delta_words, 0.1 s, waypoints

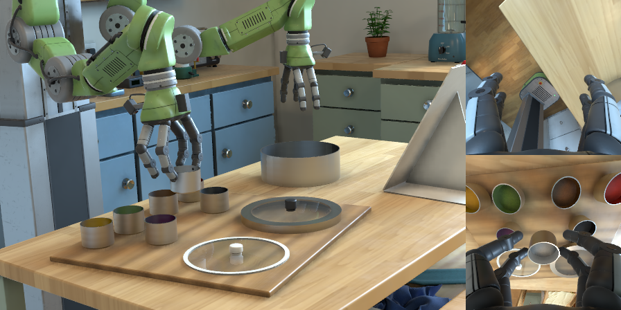R -120 330 1372, 12 99 -7, 53 0 85, 60, tips 18 -38 139, 18 38 139, -18 34 148, -18 -34 148. L 160 318 2018, 0 100 0, 27 0 -96, 126, tips 18 74 147, 18 -74 147, -18 -74 147, -18 74 147. Base. Camera 446, -1 22 98, 100 5 0

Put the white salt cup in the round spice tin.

R right 11 up 1 away 16 open 1t500500501i500500500m500491499r500509499 L right 1 tipaway 0 B500500500
